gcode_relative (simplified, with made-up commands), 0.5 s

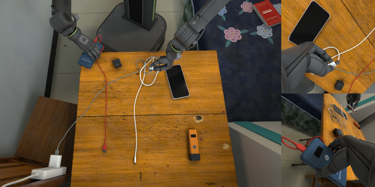R 467 85 668, 5 2 -100, -10 99 1, 63, tips 14 0 105, 17 76 106, 3 75 105, -11 76 102, -23 70 92. L 427 394 752, 56 -71 -43, 9 -47 88, 1, tips 12 -30 104, 18 -44 105, 3 -44 104, -8 -37 47, -18 -35 43. Base. Camera 798 559 1551, -29 -17 -94, -52 86 0

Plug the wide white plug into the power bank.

T1 G91 G1 X9.7 Y-0.9 Z0.0 A0.0 B0.0 C0.0 S48.0
T2 G91 G1 X0.0 Y0.0 Z0.0 A0.0 B0.0 C0.0 S0.0
M100 (base) -11.4 -0.1 0.0
